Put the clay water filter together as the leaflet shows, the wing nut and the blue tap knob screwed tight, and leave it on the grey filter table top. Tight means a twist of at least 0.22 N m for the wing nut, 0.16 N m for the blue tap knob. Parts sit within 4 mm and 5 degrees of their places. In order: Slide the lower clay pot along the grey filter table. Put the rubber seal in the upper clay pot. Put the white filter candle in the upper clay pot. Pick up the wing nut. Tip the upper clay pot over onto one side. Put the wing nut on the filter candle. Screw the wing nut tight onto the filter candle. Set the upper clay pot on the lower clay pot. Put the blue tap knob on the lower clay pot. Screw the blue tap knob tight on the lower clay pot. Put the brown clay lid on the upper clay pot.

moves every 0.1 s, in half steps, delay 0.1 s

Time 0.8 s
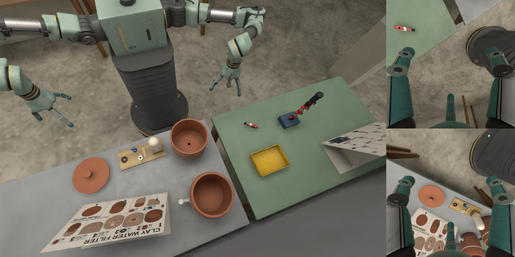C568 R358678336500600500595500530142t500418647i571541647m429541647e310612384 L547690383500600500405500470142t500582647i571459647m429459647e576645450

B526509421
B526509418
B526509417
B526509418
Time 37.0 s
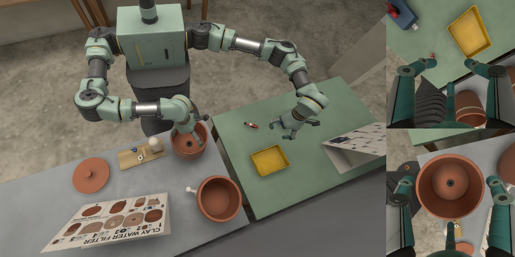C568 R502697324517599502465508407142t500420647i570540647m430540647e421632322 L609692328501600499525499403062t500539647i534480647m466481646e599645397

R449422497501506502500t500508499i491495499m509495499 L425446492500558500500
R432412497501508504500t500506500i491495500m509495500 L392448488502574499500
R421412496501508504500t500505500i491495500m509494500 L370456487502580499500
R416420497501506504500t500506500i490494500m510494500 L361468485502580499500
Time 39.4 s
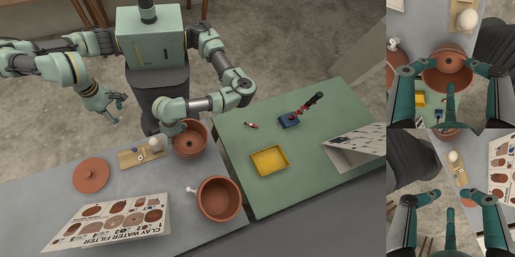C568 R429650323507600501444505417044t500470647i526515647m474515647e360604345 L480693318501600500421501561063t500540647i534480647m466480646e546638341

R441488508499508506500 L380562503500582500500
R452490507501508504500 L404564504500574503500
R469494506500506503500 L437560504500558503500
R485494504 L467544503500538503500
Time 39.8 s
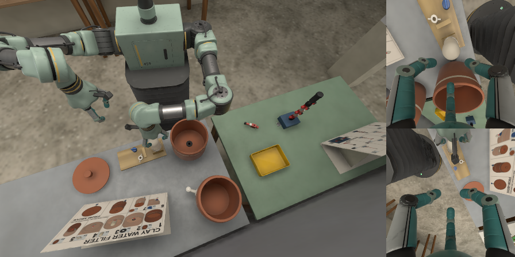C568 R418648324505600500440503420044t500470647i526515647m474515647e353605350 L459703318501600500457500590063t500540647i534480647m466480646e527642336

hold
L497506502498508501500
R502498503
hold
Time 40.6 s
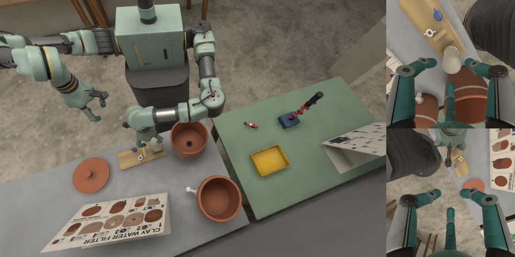C568 R416648324504600500439503421044t500470647i526515647m474515647e352605351 L455709318500600500473500596063t500540647i534480647m466480646e523645335

hold
L504498502
R505498503 L506498501
R507498505 L507498502
hold
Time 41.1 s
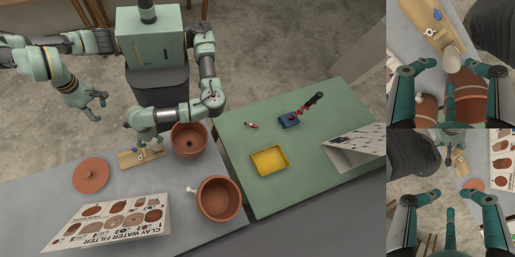C568 R417648324504600500439503421044t500470647i526515647m474515647e352605351 L455709318500600500473500596063t500540647i534480647m466480646e523646335

hold
hold
hold
L502510503
L504524505
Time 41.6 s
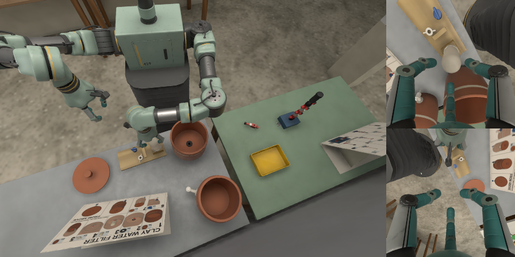C568 R417648324504600500439503421044t500470647i526515647m474515647e352605351 L456709318500600500473500596063t500540647i534480647m466480646e524646335

L505544506
L505556503
L504562505
L502562503t500496500i496502500m503502500
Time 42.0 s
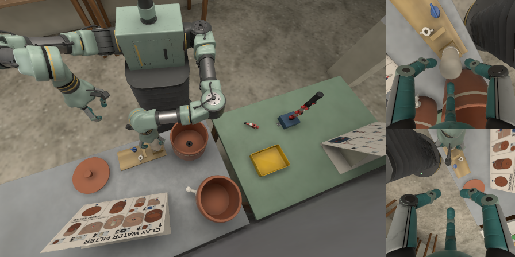C568 R417648324504600500439503421044t500470647i526515647m474515647e352605351 L456716319500600500473500596063t500540647i534480647m466480646e524650335

L502552503t500495500m504502500
L501542502t500495500i496502500m504502500
L501524502t500495500i496502500m504502500e502528503
Lt500495500i496502500m504502500
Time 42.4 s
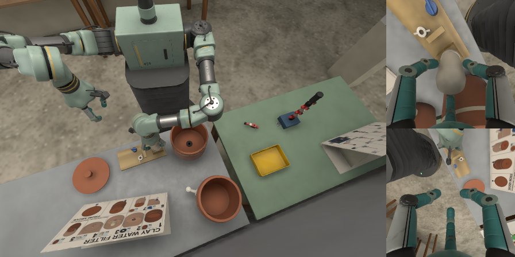C568 R417648324504600500439503421044t500470647i526515647m474515647e352605351 L456725319501600500473500596055t500535647i531482647m469482646e524656335

Lt500495500i496502500m504502500
Lt500499500i496503500m504503500
Lt500495499i495503499m504503499
Lt500486495i484509494m515510494
Lt500477490i474515486m526515487
Lt500475489i471517484m529517485
hold
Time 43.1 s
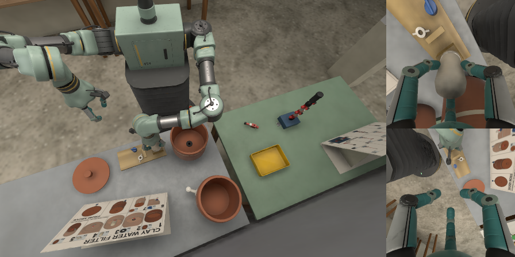C568 R417648324504600500439503421044t500470647i526515647m474515647e352604351 L456727319500600500473500596046t500530646i526484646m473484646e524658336

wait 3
L500494503
hold
hold
L501496502
hold
hold
L501486502
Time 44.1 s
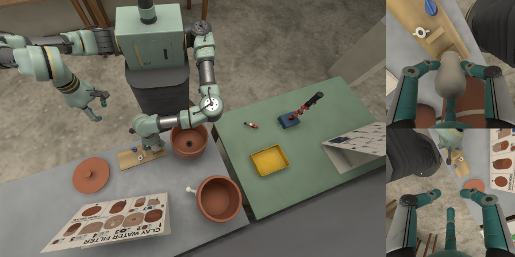C568 R417648324504600500439503421044t500470647i526515647m474515647e352604351 L456726319500600500473500596045t500530646i526484646m473484646e524658335

L501472502
L500452503
L501436504
L502418503501498502500
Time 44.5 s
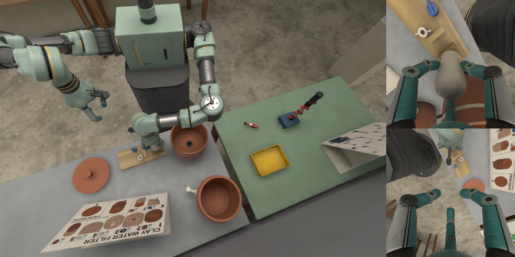C568 R417648324504600500439503421044t500470647i526515647m474515647e352604351 L456722318500600500473500596045t500530646i526484646m473484646e524656335

L507404502
L514386502500494500500
L524374501500490500500
L541368504500486500500e530420512
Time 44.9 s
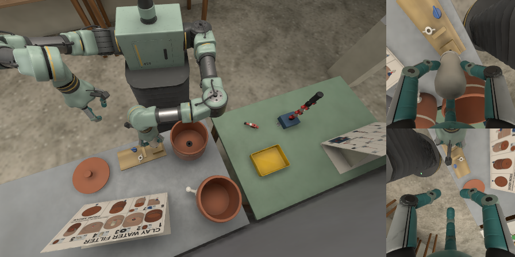C568 R417648324504600500439503421044t500470647i526515647m474515647e352604351 L457706318500600500471500596045t500530646i526484646m473484646e525645335

L558372506500482500500
L579384510500478500500
L595398512500474500500i473518485m529516485
L614418515500472500500
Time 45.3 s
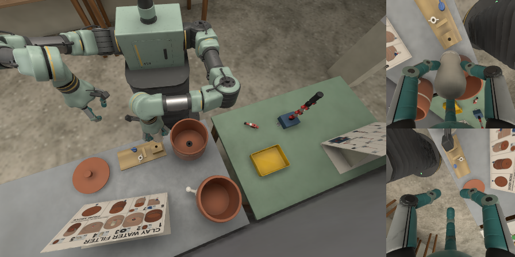C568 R417648324504600500439503421044t500470647i526515647m474515647e352604351 L467685319500600500461500592045t500530646i526484646m473484646e533632338

L623436518500472500500
L633460520502472499500
L633484523502472499500e609504554
L611522522500474497500
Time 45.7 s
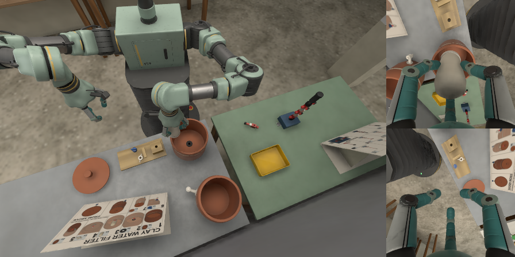C568 R417648324504600500439503421044t500470647i526515647m474515647e352604351 L487676321500600500446500584045t500530646i527485646m474483646e550625346

L583554519499478498500
L545568513
L521560507
L502536503
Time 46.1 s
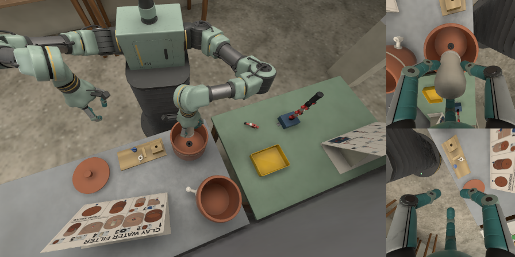C568 R417648324504600500439503421044t500470647i526515647m474515647e352605351 L501684324500600500437500578045t500530646i527485646m474483646e564631353

hold
L500502503
Li472517484m527517485
hold
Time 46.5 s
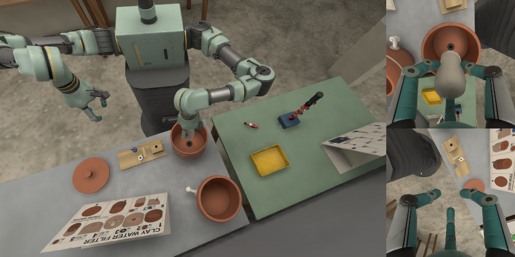C568 R417648324504600500439503421044t500470647i526515647m474515647e352605351 L501688324500600500437500578045t500530646i527485646m474483646e565634352

hold
hold
L500512503
L502532503502500499500
L504562505
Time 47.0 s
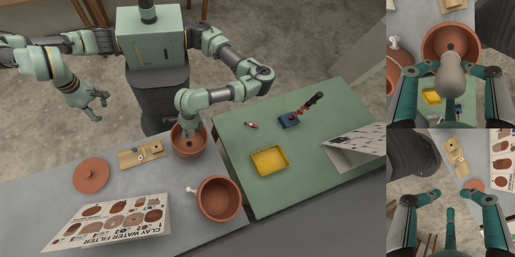C568 R417648324504600500439503421044t500470647i526515647m474515647e352605351 L501688324500600500437500578045t500530646i526485646m473484646e565634352

L505584503
L504600505
L502602503
L501590504
